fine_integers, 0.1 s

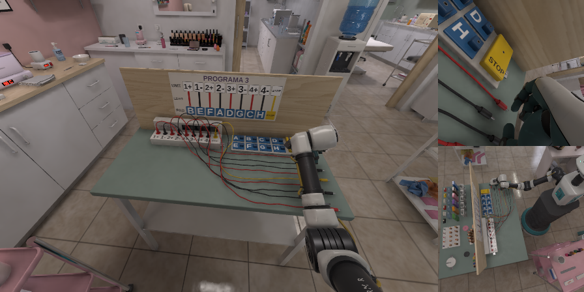R 599 -473 49, -12 -36 -93, 95 -32 0, 10, tips 17 29 106, 17 65 108, 6 44 74, -10 40 66, -21 39 60. Base. Head -6 35. Camera 142 -13 567, 74 -8 -67, -10 -99 1
59868,-47304,4944,23379,16866,-4604,981,1713,2946,10619,1748,6502,10759,648,4352,7425,-995,3984,6605,-2105,3923,5977,0,0,0,-1012,6031

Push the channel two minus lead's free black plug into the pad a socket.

60164,-46494,4242,23362,16843,-4579,989,1680,2937,10608,1729,6536,10773,570,4361,7423,-1002,3976,6606,-2072,3927,5981,-7,-4,-4,-1018,6031
